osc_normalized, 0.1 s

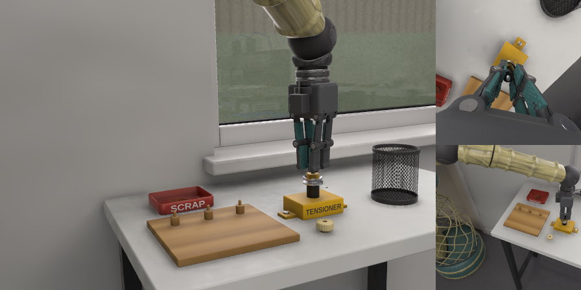R 821 -700 1038, 0 -1 -100, -48 -88 1, 17. Base. Camera -9 -852 1222, 91 38 -18, 38 -92 -4

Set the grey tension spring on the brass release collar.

[0.001, 0.000, -0.012, 0.000, 0.000, 0.000, 0.74, 0.000, 0.000, 0.000]
